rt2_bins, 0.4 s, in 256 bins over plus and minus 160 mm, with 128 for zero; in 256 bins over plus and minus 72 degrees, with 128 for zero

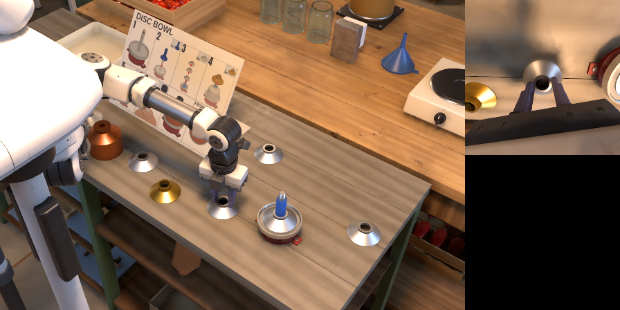R 597 -122 31, 0 1 -100, 25 -97 -1, 35. Base. Camera -151 -725 1087, 58 44 -68, 62 -79 1

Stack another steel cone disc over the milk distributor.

0 128 127 143 128 128 128 204 128 128 128
